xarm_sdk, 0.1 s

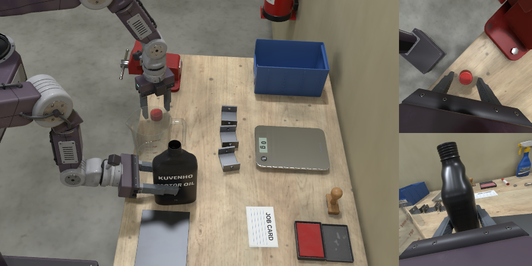R 534 51 80, 95 15 -28, 16 -99 0, 57. L 455 364 32, -1 0 -100, 85 53 -1, 65. Camera 615 -766 1145, -1 68 -73, 100 5 3
right.set_servo_cartesian([533.5, 50.6, 80.4, 179.8, -74.0, 9.5])
right.set_gripper_position(440)
left.set_servo_cartesian([454.7, 364.2, 31.9, -179.7, -0.2, 121.8])
left.set_gripper_position(501)

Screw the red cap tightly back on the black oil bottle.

right.set_servo_cartesian([533.8, 50.6, 80.5, 179.9, -73.9, 9.4])
right.set_gripper_position(367)
left.set_servo_cartesian([454.6, 363.8, 16.6, -179.9, -0.1, 121.8])
